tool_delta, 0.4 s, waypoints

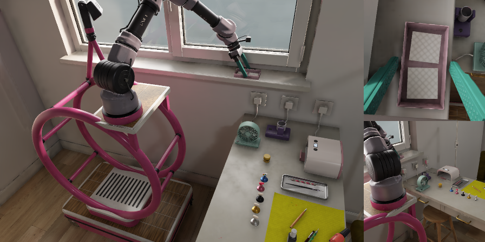R 294 677 1329, 45 87 -19, -38 -1 -93, 80. Camera 1694, -5 59 80, 100 8 0

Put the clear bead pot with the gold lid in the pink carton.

R529529460501501499500
